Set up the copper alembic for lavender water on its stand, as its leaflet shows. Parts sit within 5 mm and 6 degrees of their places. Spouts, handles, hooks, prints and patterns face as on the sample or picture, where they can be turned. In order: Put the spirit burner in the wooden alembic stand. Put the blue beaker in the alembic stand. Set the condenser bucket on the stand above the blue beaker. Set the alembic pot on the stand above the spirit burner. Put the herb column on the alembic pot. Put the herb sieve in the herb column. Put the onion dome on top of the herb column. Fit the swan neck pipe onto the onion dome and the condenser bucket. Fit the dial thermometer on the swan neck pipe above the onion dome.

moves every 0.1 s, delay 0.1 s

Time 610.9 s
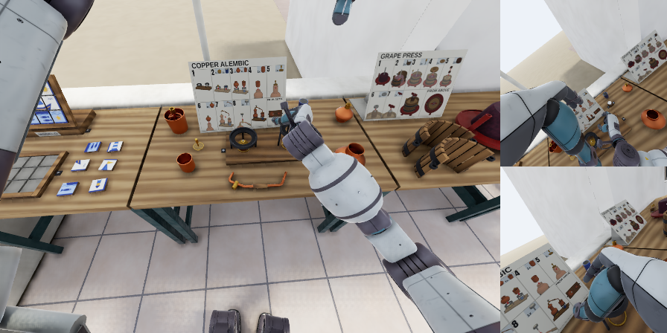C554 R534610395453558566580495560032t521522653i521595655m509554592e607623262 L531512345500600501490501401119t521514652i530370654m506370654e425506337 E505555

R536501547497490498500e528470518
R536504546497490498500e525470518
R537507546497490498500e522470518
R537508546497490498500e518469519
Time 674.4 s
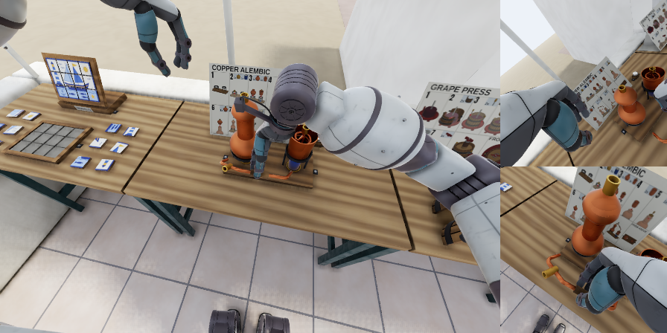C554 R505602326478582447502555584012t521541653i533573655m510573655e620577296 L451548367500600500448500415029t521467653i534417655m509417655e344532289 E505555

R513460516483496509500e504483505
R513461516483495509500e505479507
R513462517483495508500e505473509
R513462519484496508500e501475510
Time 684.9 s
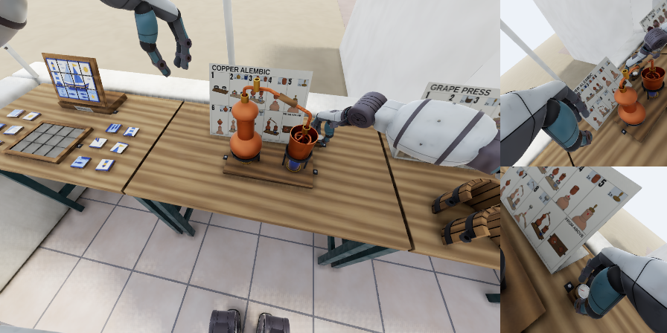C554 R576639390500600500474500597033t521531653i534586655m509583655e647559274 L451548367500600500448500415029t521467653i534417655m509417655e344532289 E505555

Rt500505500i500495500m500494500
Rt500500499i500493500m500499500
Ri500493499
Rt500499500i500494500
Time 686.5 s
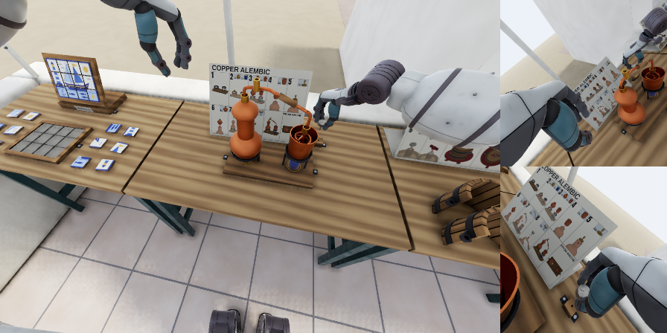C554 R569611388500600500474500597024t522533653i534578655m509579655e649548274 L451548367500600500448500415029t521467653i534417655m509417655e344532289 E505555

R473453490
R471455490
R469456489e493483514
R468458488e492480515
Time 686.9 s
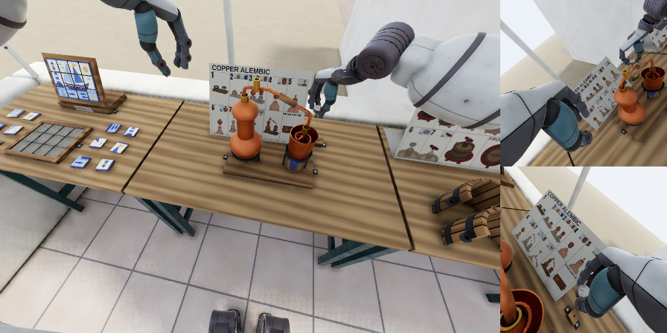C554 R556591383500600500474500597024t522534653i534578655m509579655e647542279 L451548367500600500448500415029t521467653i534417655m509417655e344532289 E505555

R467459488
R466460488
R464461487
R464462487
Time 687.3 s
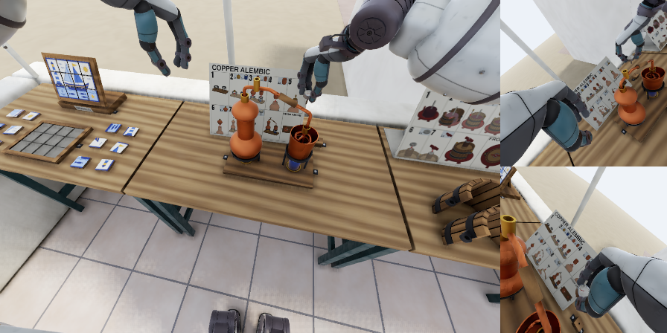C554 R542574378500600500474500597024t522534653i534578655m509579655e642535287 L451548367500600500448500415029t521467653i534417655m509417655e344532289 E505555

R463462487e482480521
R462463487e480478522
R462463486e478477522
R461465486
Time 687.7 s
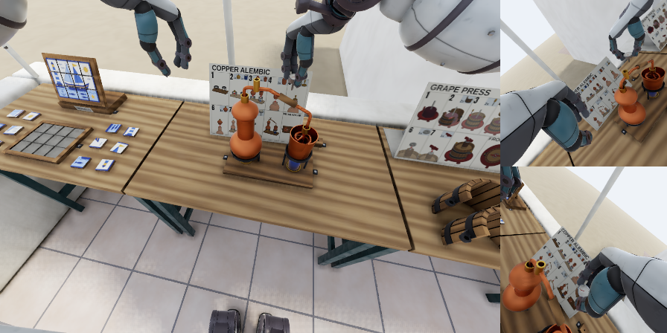C554 R526558373500600500474500597024t522534653i534578655m509579655e634527296 L451548367500600500448499415029t521467653i534417655m509417655e344532289 E505555

R461464486
R461468485
R462471486
R468482489e476482516
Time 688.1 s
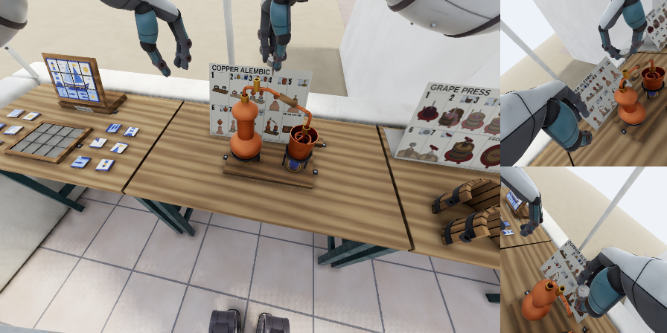C554 R509544367500600500474500597024t522534653i534578655m509579655e622519306 L451548367500600500448500415029t521467653i534417655m509417655e344532289 E505555

R476494492e483489511
R487501496e491497506
R496502498e497500502
R501502500e500501500
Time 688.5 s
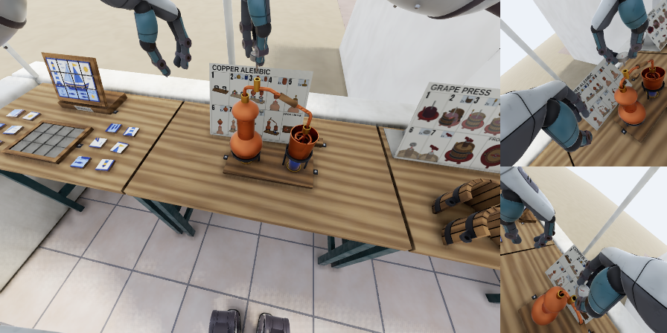C554 R502543365500600500474500597024t522534653i534578655m509579655e617515309 L451548367500600500448500415029t521467653i534417655m509417655e344532289 E505555

Re500502500
hold
hold
hold
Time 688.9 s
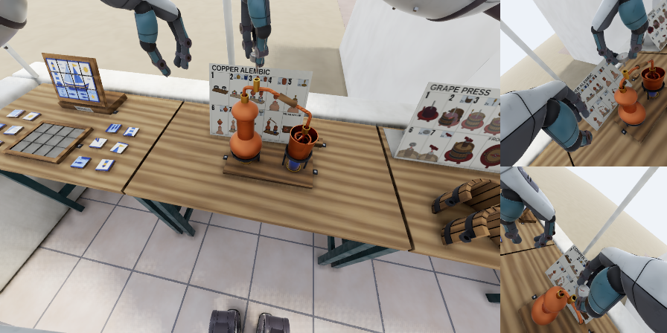C554 R502543365500600500474500597024t522534653i534578655m509579655e617516309 L451548367500600500448500415029t521467653i534417655m509417655e344532289 E505555

hold
R499505502500499498500
R499510503499498496500
R498514504498498496500
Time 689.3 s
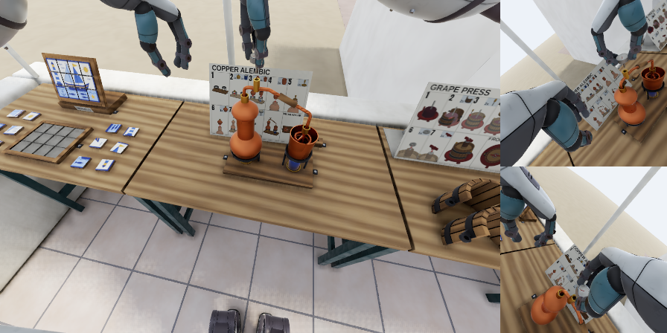C554 R502545366502600499473502596024t522534653i534578655m509579655e616517310 L451548367500600500448500415029t521467653i534417655m509417655e344532289 E505555

R498514504
R499514502499500499500
R500513500
R500511499
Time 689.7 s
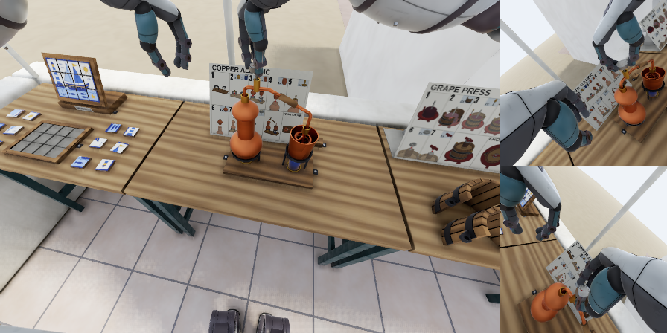C554 R502551366505600497472504596024t521534653i534577655m509579655e615519310 L451548367500600500448500415029t521467653i534417655m509417655e344532289 E505555

R500508500
R499504500
hold
hold
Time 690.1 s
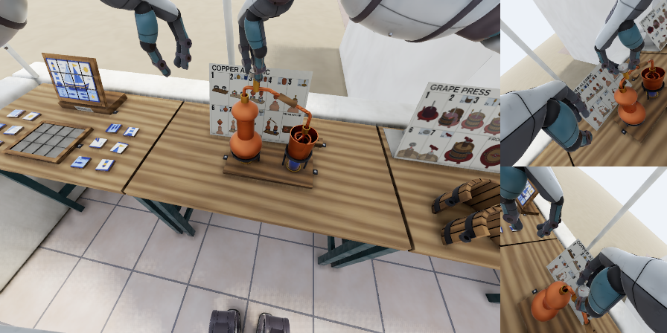C554 R502553366505600497472504596024t521534653i534577655m509579655e615520311 L451548367500600500448500415029t521467653i534417655m509417655e344532289 E505555

hold
R500500500
hold
Ri498491497
hold
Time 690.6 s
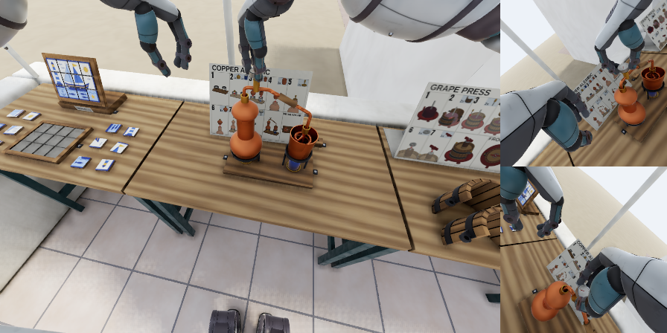C554 R502553366505600497472504596024t521534653i534577655m509579655e615520311 L451548367500600500448500415029t521467653i534417655m509417655e344532289 E505555

R500500500
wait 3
Rt501512497i499494498m500494498
R500501500t500504499i500498499m500498499
Rt500499500i500501500m500501500
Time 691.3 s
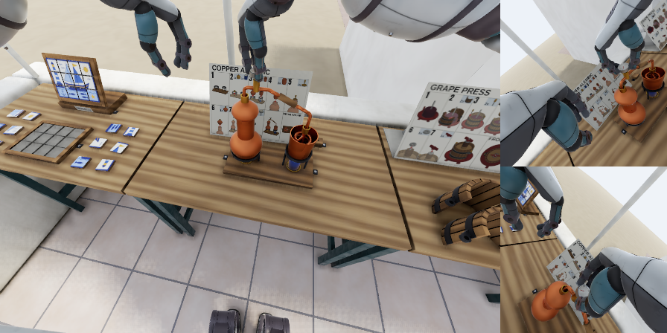C554 R502553366505600497472504596024t521533653i534577655m509579655e615520311 L451548367500600500448500415029t521467653i534417655m509417655e344532289 E505555

hold
R500501501i500501500m500501500
Rt500499500i500501500m500501500
R500501500i500502500m500502500
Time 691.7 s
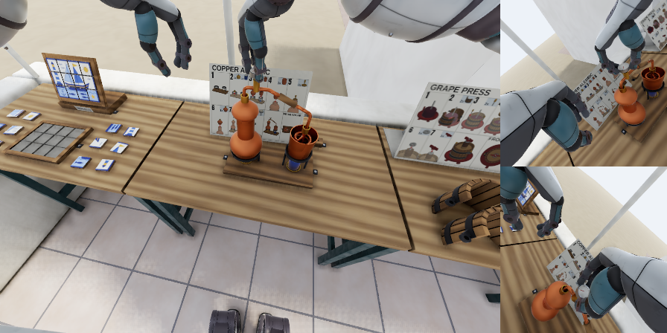C554 R502553366505600497472504596028t521531653i534579655m509581655e615521311 L451548367500600500448500415029t521467653i534417655m509417655e344532289 E505555

Rt500498500
Rt500499500
Rt501500500i500502500m500501500
Rt500502500
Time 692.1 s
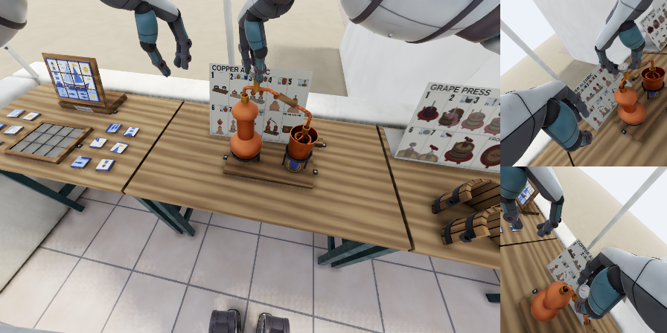C554 R502553366505600497472504596031t521530653i534581655m509583655e615521311 L451548367500600500448500415029t521467653i534417655m509417655e344532289 E505555

Rt500503500
hold
hold
hold
Rt500498500i499503500m500502499
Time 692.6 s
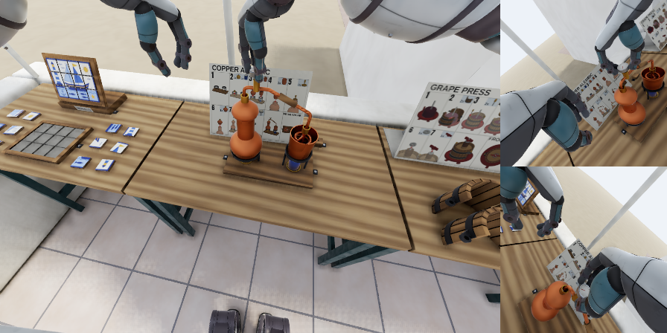C554 R502553366505600497472504596030t521532653i534582655m509583655e615521311 L451548367500600500448500415029t521467653i534417655m509417655e344532289 E505555

Rt500494500i499506500m500505499
Rt500493500i500507500m500507500
Ri500505500
Rt500498500
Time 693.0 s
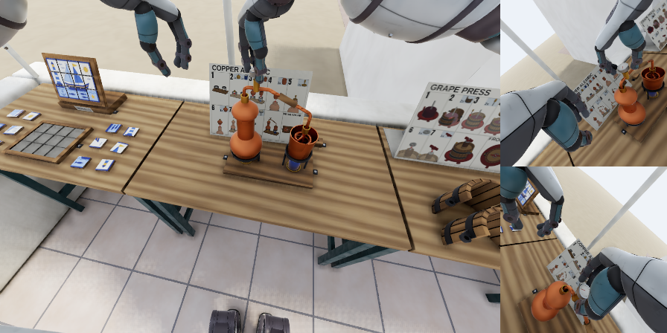C554 R502553366505600497472504596043t521526653i534589655m509590655e615521310 L451548367500600500448500415029t521467653i534417655m509417655e344532289 E505555

hold
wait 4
R500492500
R502482499
R508473496501500501500
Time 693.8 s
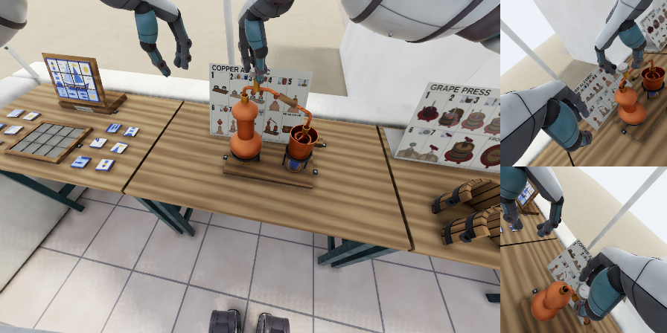C554 R502551366504600497472504596044t521525653i534590655m509590655e615519310 L451548367500600500448500415029t521467653i534417655m509417655e344532289 E505555

R517470492
R529472487501501501500e524488481
R538477484501501502500e532493474
R541482482501501502500e536498470
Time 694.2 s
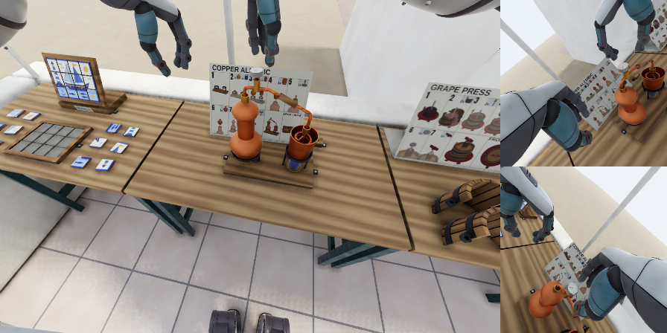C554 R511539362503600499473502596044t521526653i534590655m509590655e625515303 L451548367500600500448500415029t521467653i534417655m509417655e344532289 E505555

R538483483e531498472
R530487487500500501500e523498477
R520490491500500501500
R511495496
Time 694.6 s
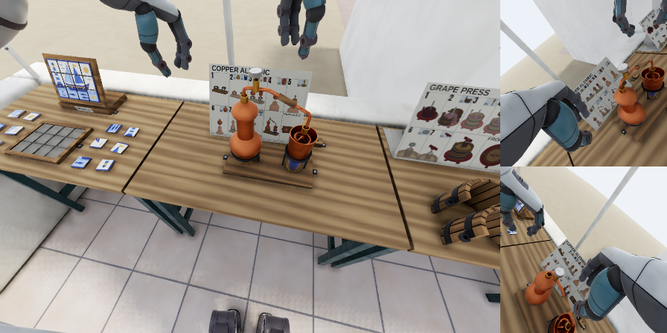C554 R525533356500600501473499596044t521526653i534590655m509590655e635515293 L451548367500600500448500415029t521467653i534417655m509417655e344533289 E505555

R505497499
hold
R500500500
hold
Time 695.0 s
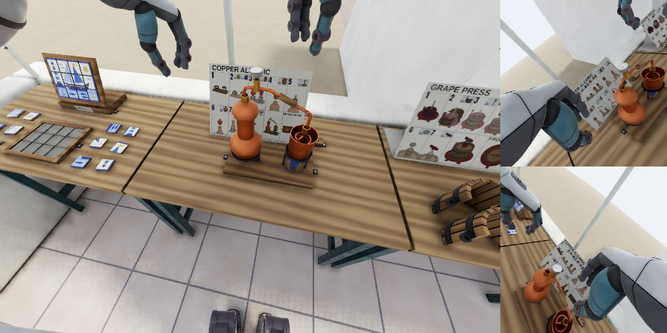C554 R527532355500600501473500596044t521526653i534590655m509590655e637515291 L451548367500600500448500415029t521467653i534417655m509417655e344532289 E505555

hold
hold
hold
hold
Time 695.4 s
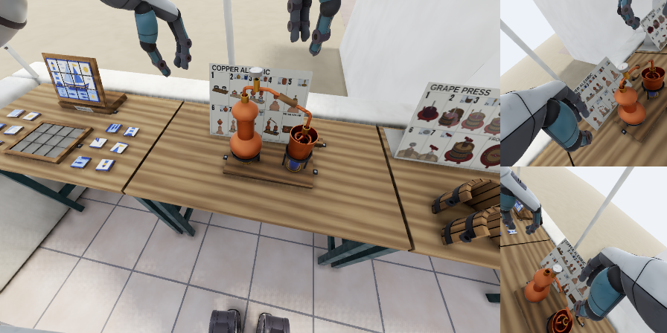C554 R527532355500600500473500596044t521526653i534590655m509590655e636515292 L451548367500600500448500415029t521467653i534417655m509417655e344532289 E505555

hold
hold
hold
hold
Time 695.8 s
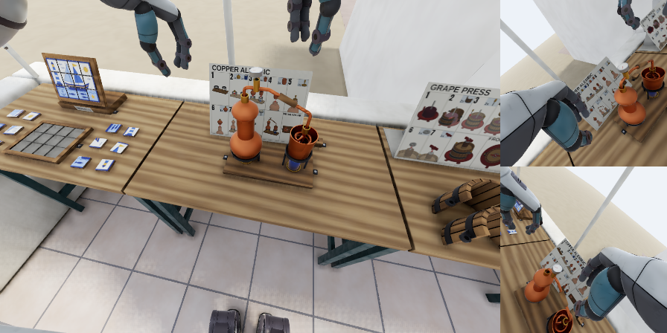C554 R527532355500600500473500596044t521526653i534590655m509590655e636515291 L451548367500600500448500415029t521467653i534417655m509417655e344532289 E505555

done
